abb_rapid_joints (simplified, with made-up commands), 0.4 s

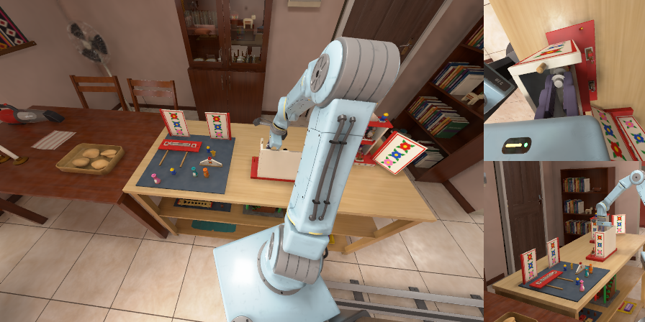R joints 34 22 12 115 2 50 69, 480 -131 204, 12 23 -97, 90 -44 0, 13. Torso joints 525. Base. Head -19 49. Camera 14 159 710, 62 -21 -76, -32 -95 0
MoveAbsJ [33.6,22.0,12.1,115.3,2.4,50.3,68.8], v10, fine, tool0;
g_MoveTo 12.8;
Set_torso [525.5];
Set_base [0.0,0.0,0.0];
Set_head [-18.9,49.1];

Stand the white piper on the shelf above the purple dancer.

MoveAbsJ [33.2,22.8,11.7,116.7,3.8,46.9,70.2], v40, fine, tool0;
g_MoveTo 0.0;
Set_base [0.0,-0.1,0.0];
